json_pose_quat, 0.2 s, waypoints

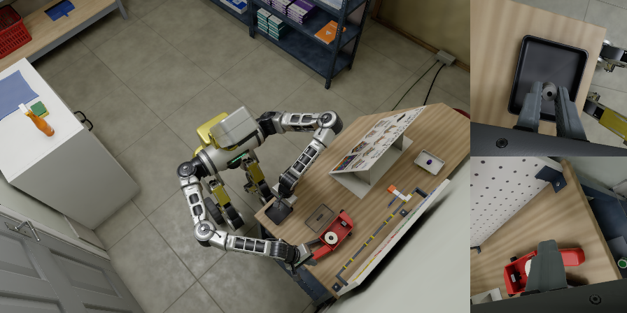R 644 -4 121, 44 51 -74, -4 -82 -58, 0. L 362 44 58, 5 -25 -97, -98 -18 0, 17. Base. Camera 759 -283 1544, -43 18 -88, 55 83 -10
{"right": {"position": [0.644, -0.004, 0.121], "rotation": [0.292, -0.930, 0.084, -0.208], "gripper": 0.000}, "left": {"position": [0.362, 0.044, 0.058], "rotation": [0.082, 0.762, -0.635, 0.100], "gripper": 0.017}, "base": [0.000, 0.000, 0.000]}

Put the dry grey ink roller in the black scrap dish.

{"right": {"position": [0.644, -0.004, 0.120]}, "left": {"position": [0.361, 0.045, 0.029], "gripper": 0.000}}
